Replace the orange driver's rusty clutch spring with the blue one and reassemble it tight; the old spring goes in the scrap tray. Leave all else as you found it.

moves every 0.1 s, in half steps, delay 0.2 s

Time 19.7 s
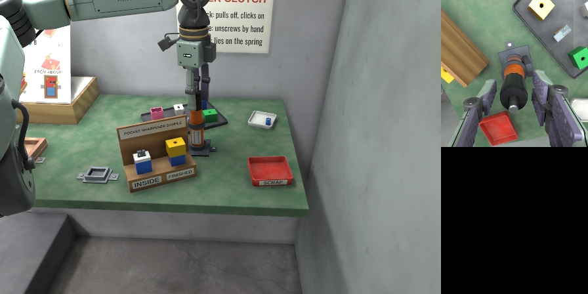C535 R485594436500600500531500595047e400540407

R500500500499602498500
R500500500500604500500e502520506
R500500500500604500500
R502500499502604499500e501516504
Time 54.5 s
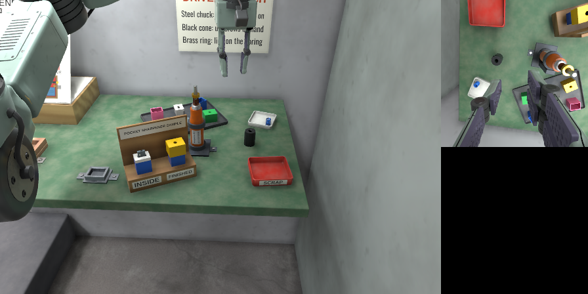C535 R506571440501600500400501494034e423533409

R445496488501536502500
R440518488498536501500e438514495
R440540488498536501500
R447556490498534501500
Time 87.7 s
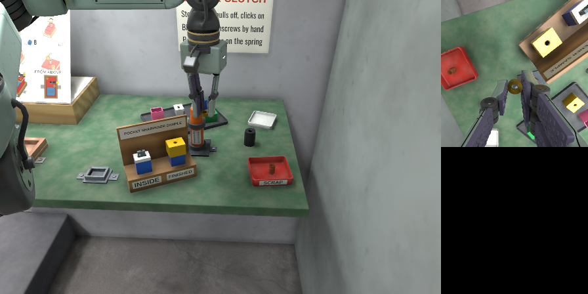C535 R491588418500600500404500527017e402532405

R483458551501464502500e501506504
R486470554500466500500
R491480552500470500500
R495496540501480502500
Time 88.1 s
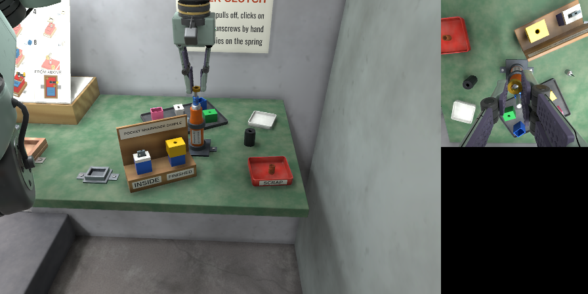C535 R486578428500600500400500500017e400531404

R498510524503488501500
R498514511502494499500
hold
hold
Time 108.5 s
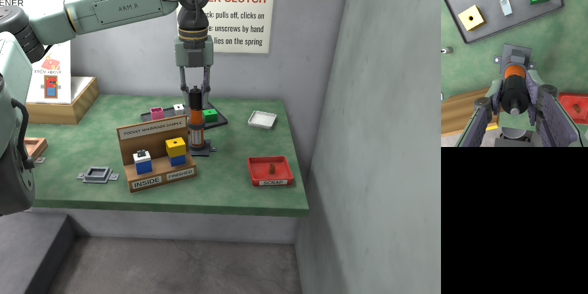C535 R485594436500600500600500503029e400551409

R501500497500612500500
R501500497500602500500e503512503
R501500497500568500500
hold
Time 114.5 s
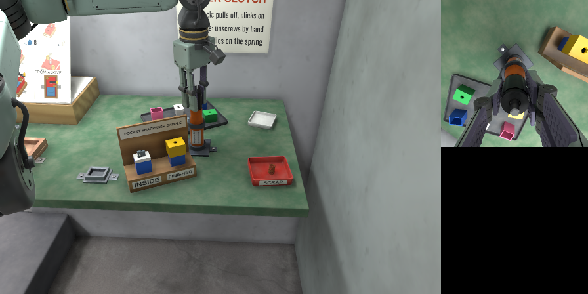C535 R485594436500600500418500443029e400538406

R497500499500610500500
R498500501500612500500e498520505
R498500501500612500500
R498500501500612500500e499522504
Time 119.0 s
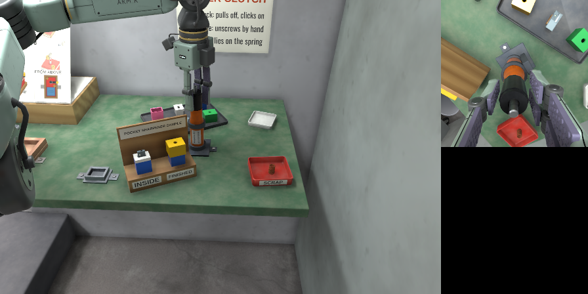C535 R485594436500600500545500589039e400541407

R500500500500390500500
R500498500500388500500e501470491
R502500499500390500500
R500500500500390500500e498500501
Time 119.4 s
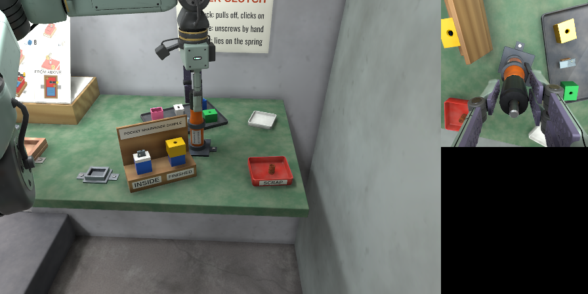C535 R485594436500600500465500594039e400536406

R502500499500390500500
R500500500500388500500e498504501
R500500500500388500500e496506501
R500500500500390500500
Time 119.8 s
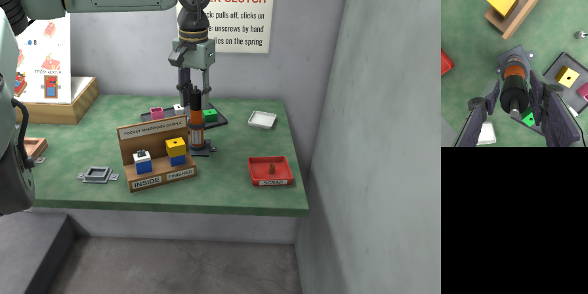C535 R485594436500600500408500538039e400534405

R500500500500388500500e500498500
R502500499500388500500e500500500
R500500500500388500500
R500500500500390500500
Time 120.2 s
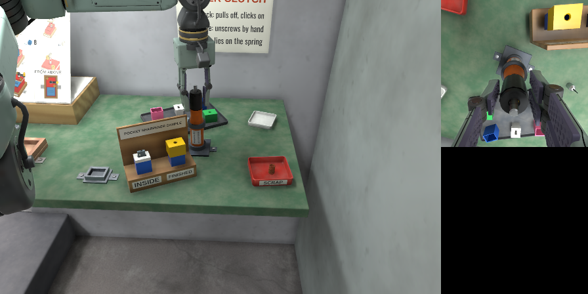C535 R485594436500600500409500458039e400534405

R500498500500390500500e503472490
R500500500500396500500
R500500500500436500500
hold
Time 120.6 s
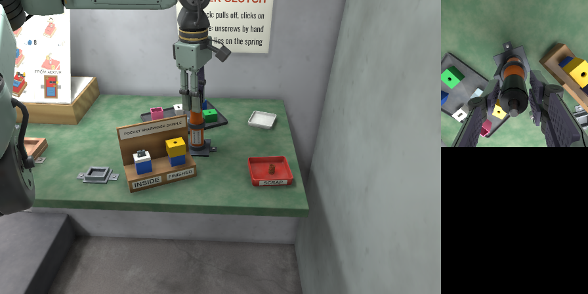C535 R485594436500600500479500402039e401529404

hold
R500500500500500500479
hold
hold
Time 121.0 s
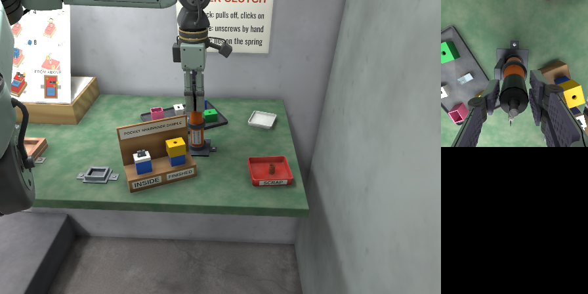C535 R485594436500600500498500400039e401529403

hold
hold
hold
hold
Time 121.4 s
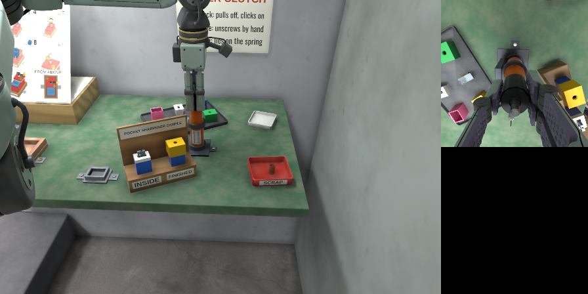C535 R485594436500600500499500400029e401529404

hold
hold
hold
R501500497500546500500e499508503
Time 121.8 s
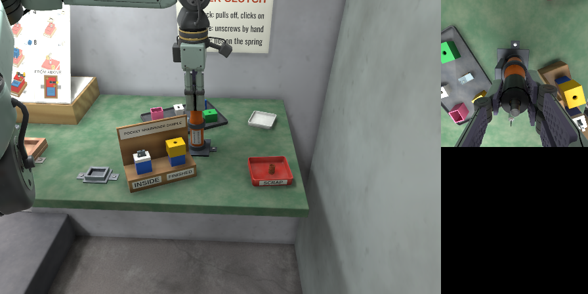C535 R485594436500600500499500400029e401529403

R501500497500592500500
R501500497500610500500e495528510
R499500498500614500500
R499500498500612500500e497530510
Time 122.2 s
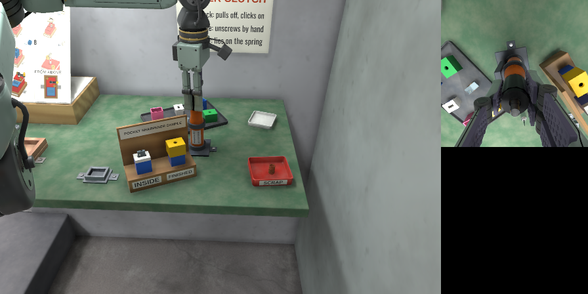C535 R485594436500600500458500409029e400532405

R499500498500610500500
R499500498500612500500e498524507
R499500498500614500500
R499500498500612500500e498522505
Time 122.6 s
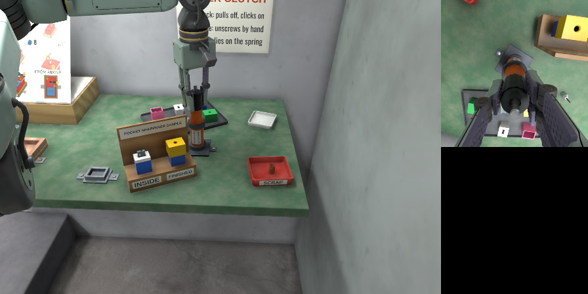C535 R485594436500600500408500460029e400537406

R497500499500612500500
R497500499500612500500e498522505
R498500501500612500500
R498500501500612500500e499520504
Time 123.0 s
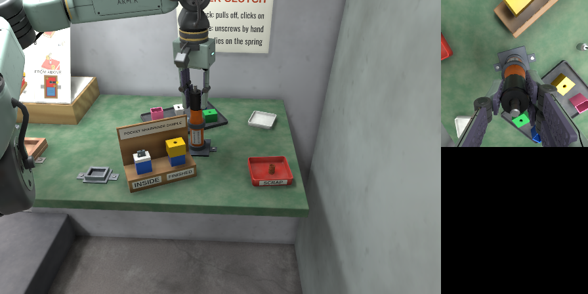C535 R485595436500600500409500541029e400542408

R498500501500612500500
R498500501500610500500e501516504
R500500500500612500500
R501500502500608500500e503512503
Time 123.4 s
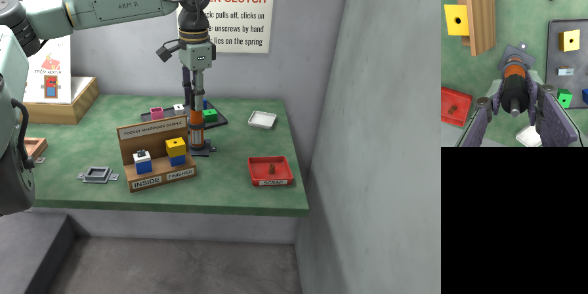C535 R485595436500600500479500598029e400548409

R501500502498612501500
R501500502500610500500e503514503
R501500502500612500500e500494500
R501500502498612501500e499480498
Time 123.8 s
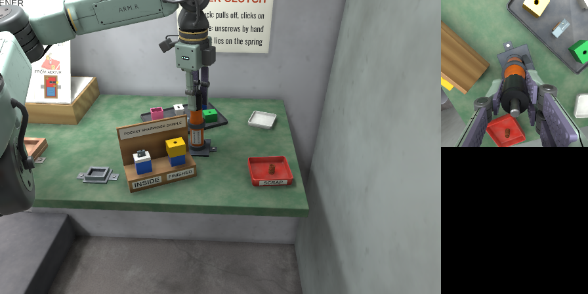C535 R485595436500600500556500583029e400551409

R501500502500612500500
R503500501500612500500e503508503
R503500501500610500500
R500500500500496500500e500500500
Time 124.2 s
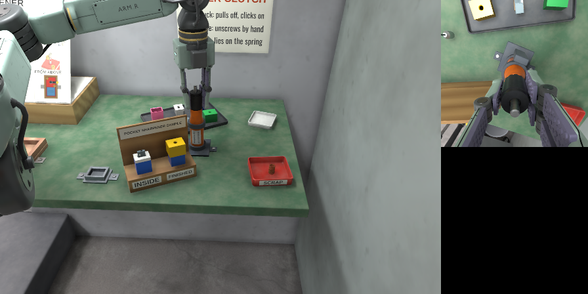C535 R485595436500600500597500524029e400550409

hold
hold
hold
hold
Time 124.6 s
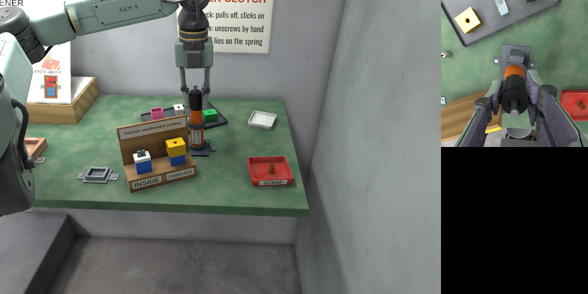C535 R485595436500600500600500508029e400550409

R500496500500538500500
R500496500500570500500e501504502
R499496498500564500500e499486498
R499496498500544500500e496472495
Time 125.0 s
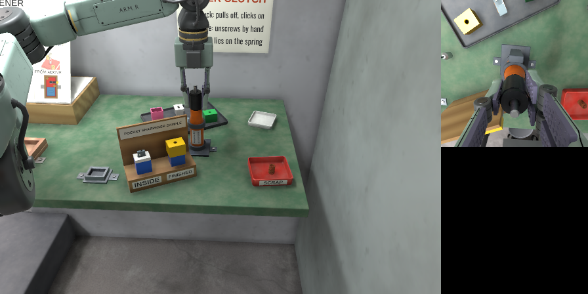C535 R485595436500600500600500497029e400551410

R499496498500536500500
R500496500500528500500
R500496500500518500500
hold
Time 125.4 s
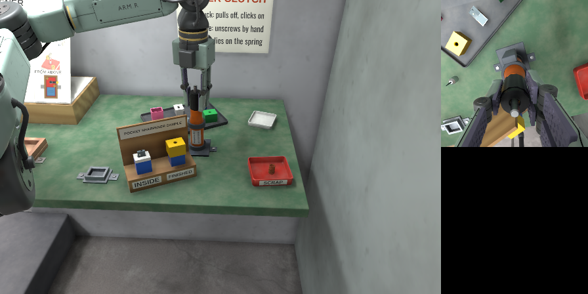C535 R485595436500600500593500464029e400548409

hold
R500500500500500500500
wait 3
R500500500500500500513
hold
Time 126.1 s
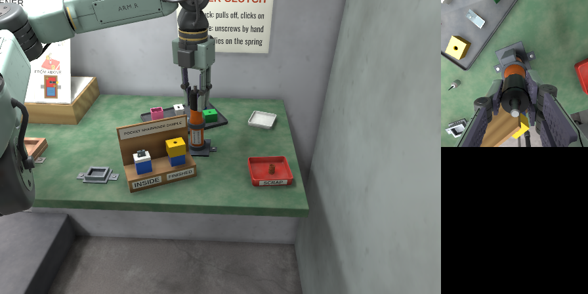C535 R485595436500600500591500459029e400549409

hold
hold
hold
hold
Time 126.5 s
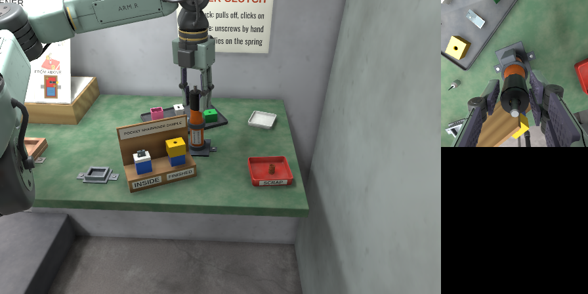C535 R485595436500600500591500459042e400549409

R500498500
R500496500500472500500
R500496500500434500500e499486498
R500498500500408500500
R500500500501402502500e499482496
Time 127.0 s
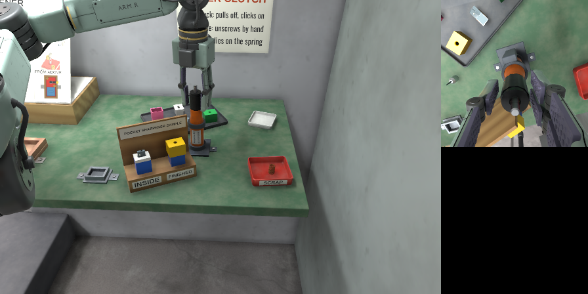C535 R485594436500600500598500481042e400547409

R500502500500402500500
R500500500500400500500e498478494
R498500501500402500500
R498498501500402500500e498480494
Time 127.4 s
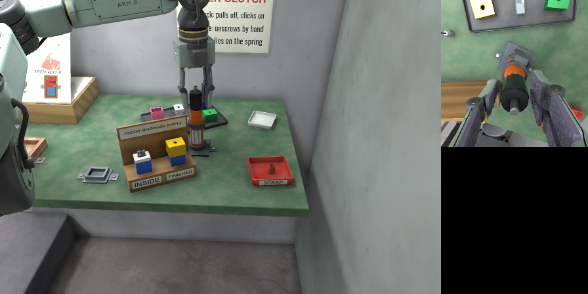C535 R485594436500600500590500544042e400545408

R500500500500400500500
R500500500500404500500e501478496
R500496500500434500500
R500488500500468500500
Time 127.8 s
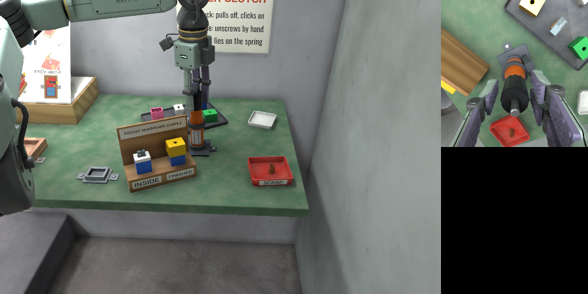C535 R485594436500600500529500596042e399539407

R502478499500484500500
R500468500500484500500
R500456500500480500500
R500450500500476500500e505466490
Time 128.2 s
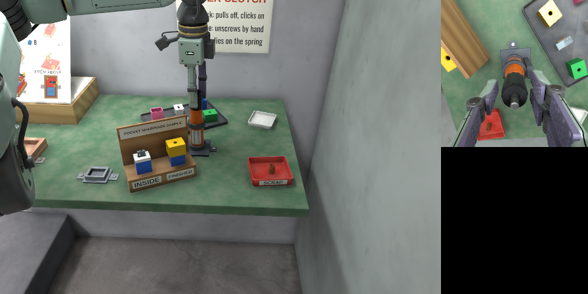C535 R485590436500600500509500600042e400536406

R500454500500476500500
R500464500500482500493
R494474502501496502500
R487482505506510504500
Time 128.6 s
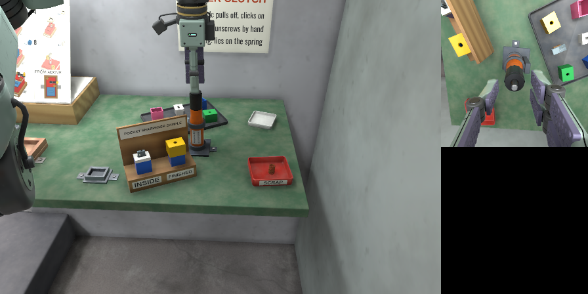C535 R485580436500600501493499600042e401530404

R480494509508522505500
R474504510511530507500
R470510511514534508500e477496489
R470512511514534510500
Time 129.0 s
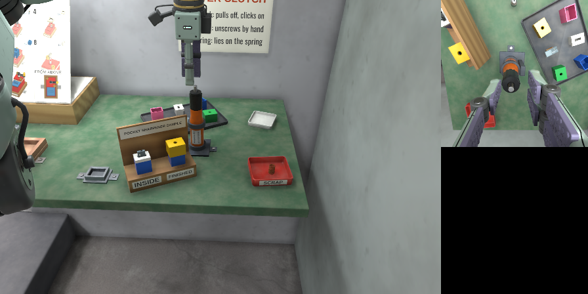C535 R481578437497600506507494600035e399530403

R473510508514534510500
R472512506514534508500
R474512503514534508500
R472514504514534508500e469500484
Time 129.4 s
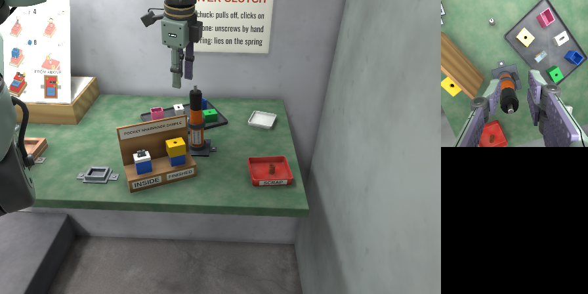C535 R475581439494598518533485593035e393530401

R474514503514534508500
R473514501514534508500
R475514501514534508500
R474514499514532508500
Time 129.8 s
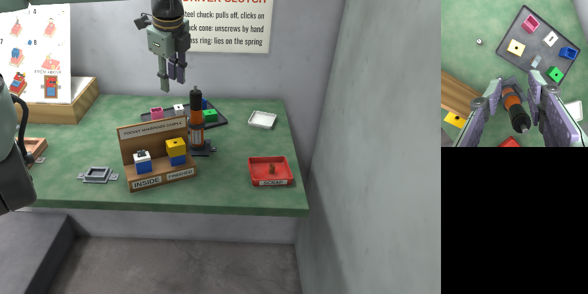C535 R469584440494595530557478580035e385531397

R476514498514532508500e462504478
R475514496514534508500
R475514496514534508500
R475516496514532508500
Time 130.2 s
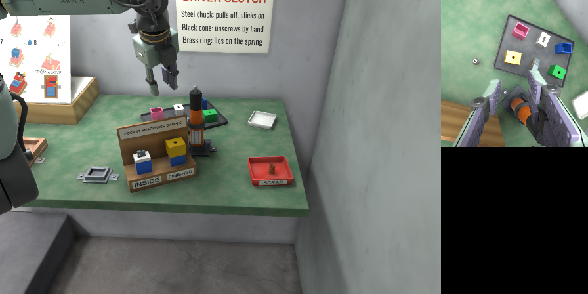C535 R463587439497591541576475560035e377532392

R476516494514532508500
R476516494512534509500
R476516494512534509500e459510464
R476516494514534508500
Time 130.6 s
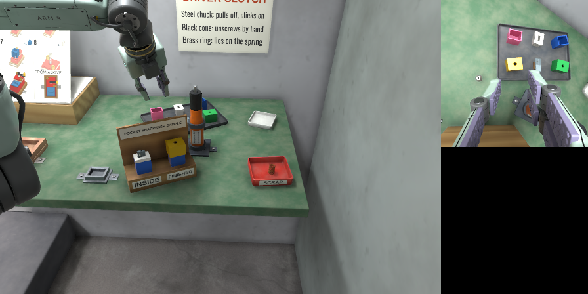C535 R459590438503587549588475540035e370535388

R476516492514532508500
R475518490514534508500
R478518491514534508500
R477518489514534508500
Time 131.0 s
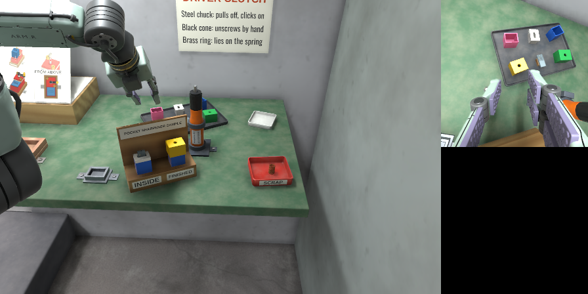C535 R454593437510582556597478514035e361538380

R477518489514534508500
R477518489514534508500
R477516489514532508500e465516440
R476518487514534508500e468514435
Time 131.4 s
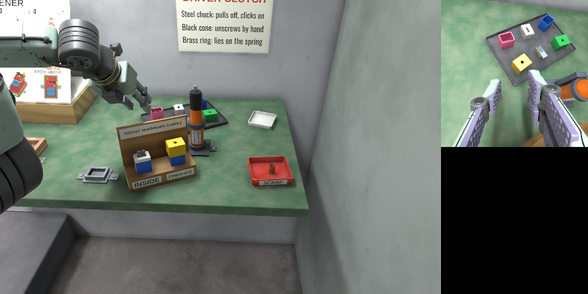C535 R448598434522576561598485483035e350546366

R476520487514534508500
R479524489514532508500
R479534489511530507500
R481542490511528507500
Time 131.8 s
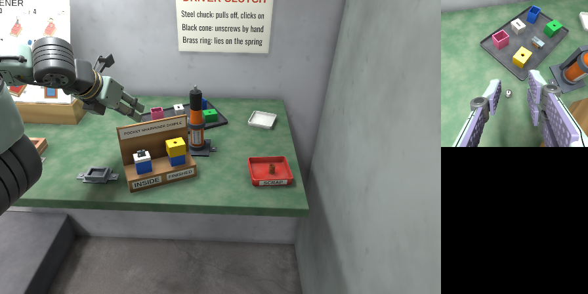C535 R443602432533572562591494458035e343549352

R486542492508520505500
R494534496503510503500
R497520499
hold
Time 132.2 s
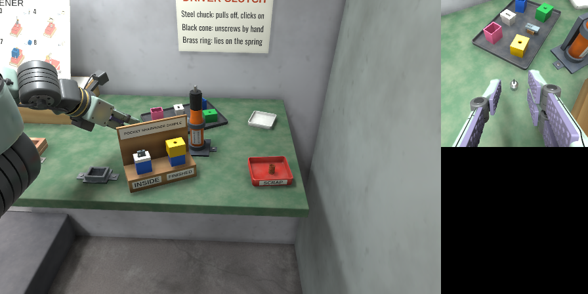C535 R440610430539569560584500445035e341553345

R500502500500500500500
R500500500
hold
R502508506
R507520512
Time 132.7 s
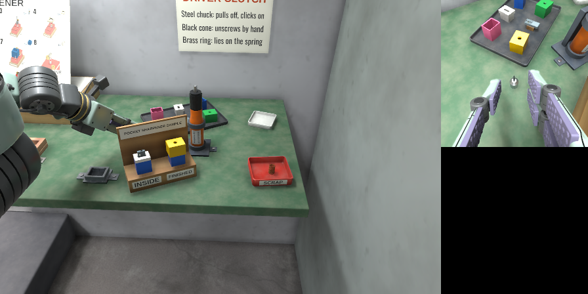C535 R440612430539570560583500445035e341554345

R514534520
R518542525
R517542524
R513534519
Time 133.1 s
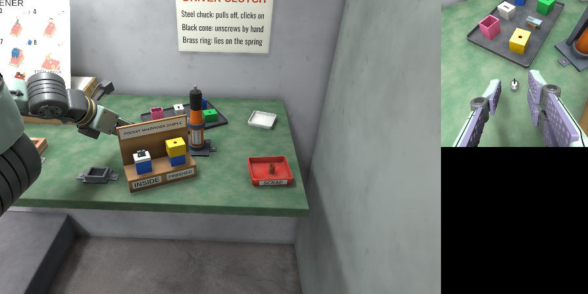C535 R443618434540570560583500445035e342561351

R509524514
R505514509
R501506504
hold
